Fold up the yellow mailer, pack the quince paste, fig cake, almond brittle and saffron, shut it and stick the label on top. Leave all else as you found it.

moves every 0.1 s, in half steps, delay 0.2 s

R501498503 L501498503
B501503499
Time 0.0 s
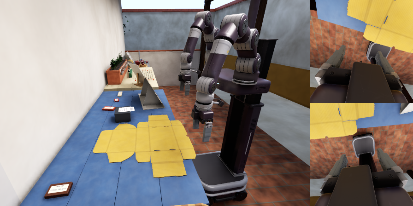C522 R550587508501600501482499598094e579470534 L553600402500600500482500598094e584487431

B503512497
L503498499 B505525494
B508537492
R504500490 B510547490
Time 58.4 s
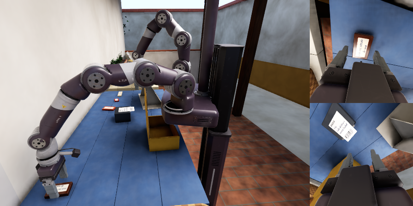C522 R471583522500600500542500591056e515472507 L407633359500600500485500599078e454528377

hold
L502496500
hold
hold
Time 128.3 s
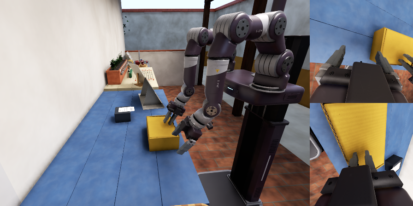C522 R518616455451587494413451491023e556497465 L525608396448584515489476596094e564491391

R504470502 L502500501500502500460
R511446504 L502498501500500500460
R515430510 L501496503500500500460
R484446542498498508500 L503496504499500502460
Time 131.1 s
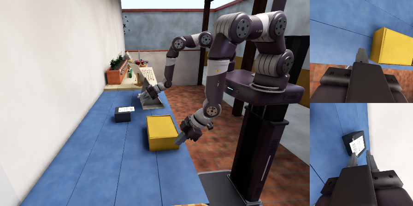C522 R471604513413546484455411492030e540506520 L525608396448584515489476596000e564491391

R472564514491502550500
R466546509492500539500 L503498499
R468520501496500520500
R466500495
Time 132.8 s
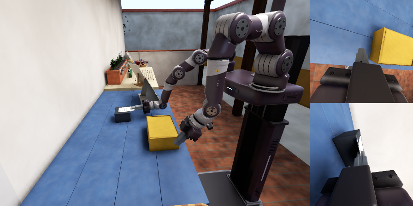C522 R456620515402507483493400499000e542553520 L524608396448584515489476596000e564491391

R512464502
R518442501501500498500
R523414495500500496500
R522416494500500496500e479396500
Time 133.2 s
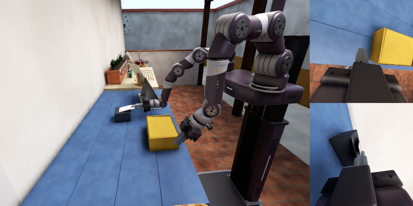C522 R457615515402507483493400499000e541547520 L524608396448584515489476596000e564491391

R512454495e488444500 Le499500502
R504486497
hold
hold
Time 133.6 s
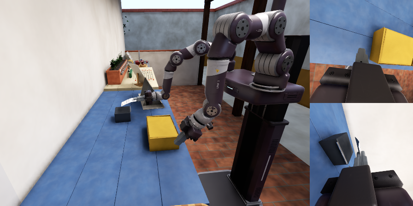C522 R461602514402510483490401498000e537529521 L525608396448584515489476596000e564491391

hold
R521494470
R538490439501500498500
R546488423501498498500
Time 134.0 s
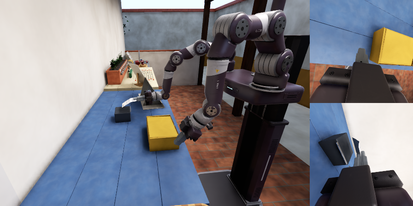C522 R461602514402510483490401498000e537529521 L524608396448584515490476596000e564491391

R545488426
R529494454
R511496483
R503498499
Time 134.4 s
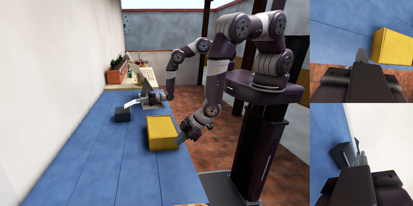C522 R469600500402511482489401498000e538524510 L524608396448584515489476596000e564491391

hold
hold
hold
B496502497
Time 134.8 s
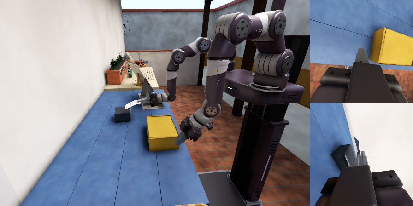C522 R471600498402511482489401498000e538524508 L524608396448584515489476596000e564491391

B485507490
B472514481
L510496498500500500500 B464519475
B465518475
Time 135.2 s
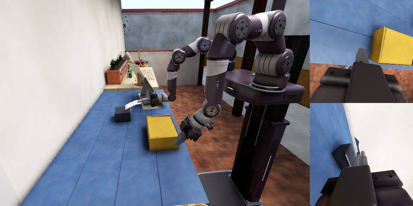C522 R472600499402512483489401498000e541524509 L525609397448584516491476597000e566491391

L504498497 B475513482
hold
hold
hold
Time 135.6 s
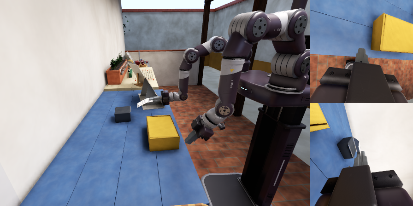C522 R492598503401510490490401499000e558524509 L538608398449584520497476597000e575491390

hold
hold
hold
hold
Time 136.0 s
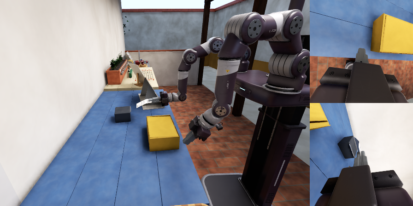C522 R489600504401512490488401499000e558524509 L535609399450584519497476597000e575491390

hold
hold
hold
R528500458 L478494510471520496500
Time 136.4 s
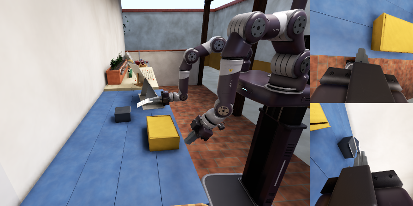C522 R491599504401511490489401499000e558524509 L536608398449584519497476597000e575491390

R550500417 L455488522447540492500
R552502407501498498500 L448484529446550489500
R545504417 L450486528455550489500
R542502425 L453486527463550490500
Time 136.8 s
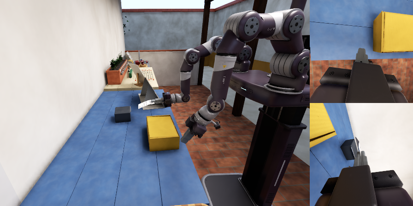C522 R495600496401511490489401499000e559524501 L531608400454588510511495599000e575489398

R542502429 L456486531472552490500
R539500432 L454484530478554490500
R540502430498498499500 L452486529480556491500
R544504421 L445488535480566491500
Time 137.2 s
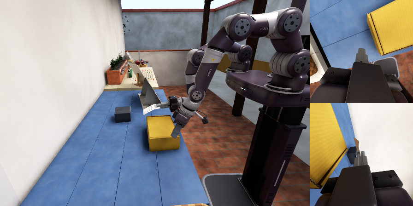C522 R504601479401512489488401498000e562524485 L521605406463593500546519587000e575490408

R550506413501498498500 L437484542481576489500
R544526417 L429478547480584491500
R533548430501500498500 L427478551478584495500
R521550459500500491500 L448494569486556498500
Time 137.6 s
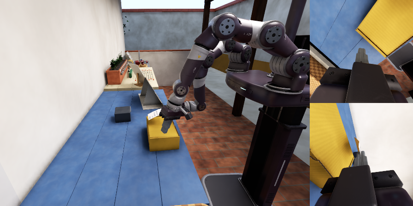C522 R513602463402513488487401498000e569525468 L509603413471596501582524552000e565489412

R512536488501498483500 L471510590498522499500
R508524501502498481500 L486520601504504500500
R507518503503500484500 L490526601505500502500
R505510502500500489500 L492540593505500502500
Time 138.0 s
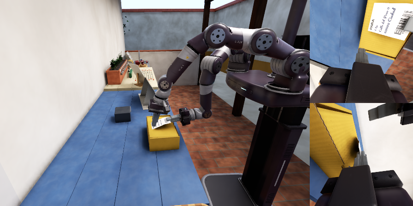C522 R518611453403519488481402498000e575530459 L497602428475597503596524512000e561497420

L493552580506500501500
L495550550
R500498500 L498538519
L501526503
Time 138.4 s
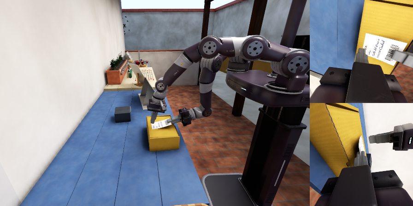C522 R519614453405527488473404497000e575529460 L495610447476597506596523512000e560509430

L503516499
L503508499
hold
hold
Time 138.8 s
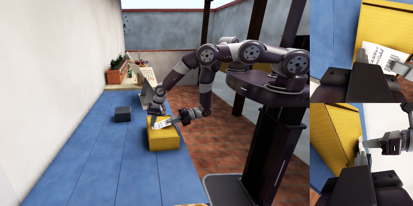C522 R518614453405527488473404497000e575529460 L495616450475597507596524513000e560515431

R504498500500500500510
R504498500500500500509
hold
hold
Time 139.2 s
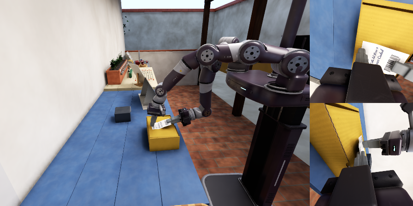C522 R518614453405528488473404497000e575529460 L495616450475597507596524513000e560515431

R510496502
R529494504
R548492506
R553492508
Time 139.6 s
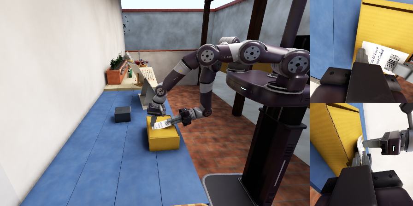C522 R519614453405528488473404497009e575528459 L495616450475597507596524513000e560515431

R533492504501500494500
R492488499503500479500
R460490496505500469500
R450504495503500473500
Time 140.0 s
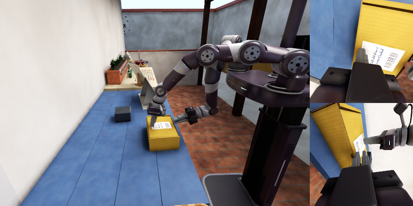C522 R528612454405529488471404496009e579526456 L495616450475597507596524513000e560515431

R460518497503500484500
R478524499501500492500
R494518499
hold
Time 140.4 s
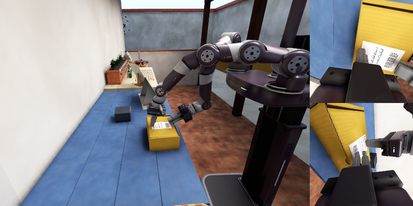C522 R520613453412546489455411494009e573517460 L495616450475597507596524513000e560515431

hold
hold
R500502500 L503504499
R500504500 L503502499
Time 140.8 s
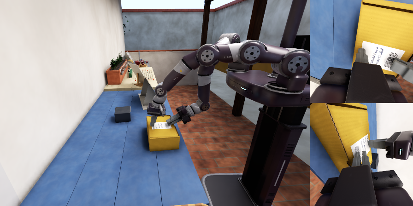C522 R519616453412547489454412494008e573519461 L495616450475597507596524513000e560515431

L513502501
L523502502
L531504503
L532502501
L522502501
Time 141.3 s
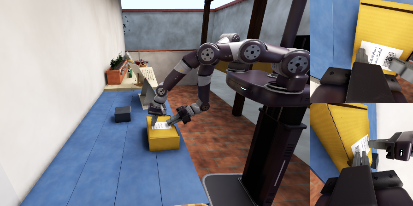C522 R519616453412547489454412494007e573519461 L496616450474596507596525513000e560513432

L511502500
hold
hold
R511466514500500500533 L516464488501500498540
R525430533 L534430473
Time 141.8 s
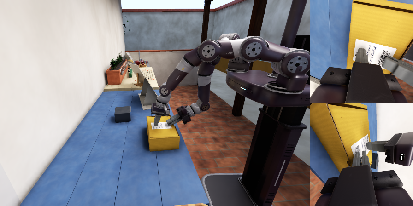C522 R519616453412547489454412494008e573519461 L500616450474596507596524513000e561510432

R541424555 L554420458
R553438572 L573436443
R558448581 L579446436
R554454576 L573454438
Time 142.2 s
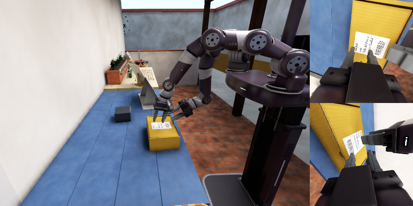C522 R523606460412547489453412494041e573509464 L506606445475596508596524513040e564496429

R534472548 L546472461
R513488519 L518488484
hold
hold
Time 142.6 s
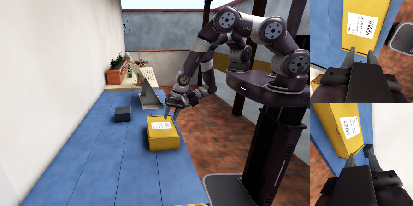C522 R534597474412547489453412494041e572501473 L520597434475596508596524513040e571482422

hold
hold
R503498499 L504498500
L504498500
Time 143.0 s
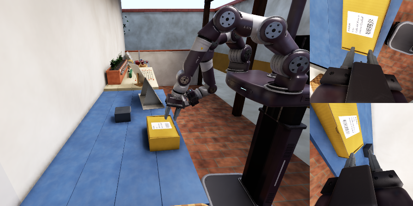C522 R534597474412547489454412494041e572501473 L520597434475597508596523513040e571482422

hold
hold
hold
hold
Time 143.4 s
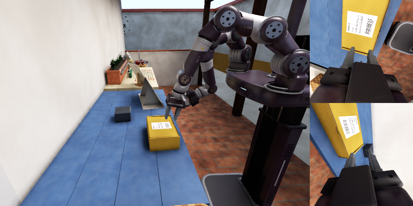C522 R534596474412547489454412494041e573501473 L520597434475597508596524513040e571482422

hold
hold
hold
hold
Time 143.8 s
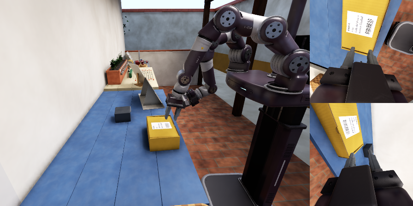C522 R534596474412547489454412494041e573501473 L520597434475597508596524513040e571482422

hold
hold
hold
hold
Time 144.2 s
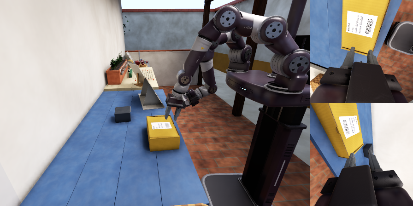C522 R534596474412547489454412494041e573501473 L520597434475597508596524513040e571482422

done
